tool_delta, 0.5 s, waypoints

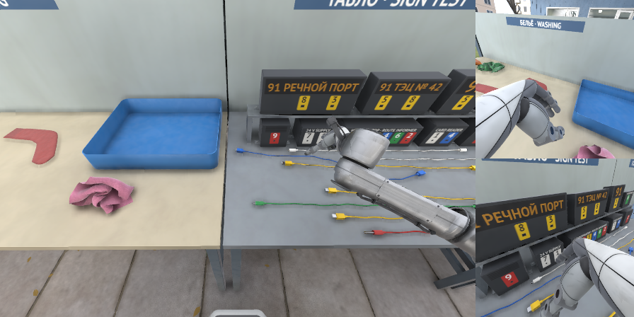R 275 452 510, -43 77 48, 74 0 67, 64, tips 10 -4 134, 16 105 136, 6 47 81, -11 43 71. L -641 329 318, 49 77 41, 64 0 -76, 28, tips 15 -29 134, 25 -72 136, 6 -72 135, -11 -73 131. Base. Head 0 46. Camera 1434, 0 72 69, 100 0 0

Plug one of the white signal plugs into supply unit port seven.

R504556604505501495474t504519491i500482491m500500500r500500500 L500499501500500500501t500501500i500500500m500500500 B500500500
